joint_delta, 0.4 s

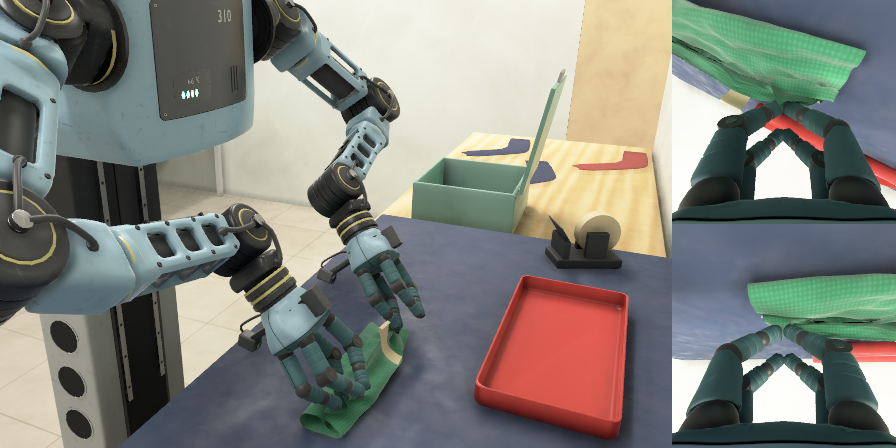R joints 50 49 -103 130 -2 -80 9, 387 -134 50, 67 0 -74, 0 100 0, 0, tips 19 -9 130, 19 7 130, -19 7 130, -19 -7 130. L joints 36 50 -90 127 -10 -57 21, 393 64 52, 67 -34 -66, 0 89 -45, 0, tips 19 6 129, 19 -7 131, -19 -5 132, -19 4 132. Torso joints 810. Base. Camera 623 -688 485, -39 85 -35, 91 42 1

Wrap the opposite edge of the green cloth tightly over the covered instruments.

R505503506514526491490503t500499501i500502501m500501501r500499501 Lt500472481i500543462m500544458r500455456 B500500500
